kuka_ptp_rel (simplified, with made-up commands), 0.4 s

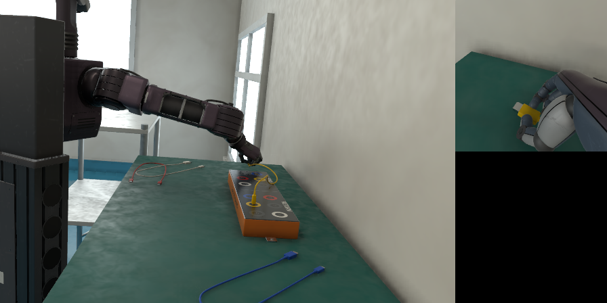R joints 66 63 -79 94 32 -66 124, 584 -374 36, 46 18 -87, 36 -93 0, 4, tips 16 28 91, 15 52 92, 6 37 55, -8 34 49, -18 33 44. Torso joints 587. Base. Camera -811 -905 376, 89 40 -20, 42 -90 9

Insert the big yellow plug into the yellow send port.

PTP_REL {A1 4.74, A2 9.88, A3 1.79, A4 4.35, A5 13.78, A6 10.41, A7 -22.00}
GRIP(0.0)
SET_index({index_x -0.2, index_y -0.5, index_z -1.3})
SET_middle({middle_x 0.0, middle_y 1.0, middle_z -1.6})
SET_ring({ring_x 0.1, ring_y 0.9, ring_z -1.6})
SET_little({little_x -0.2, little_y 1.0, little_z -0.6})
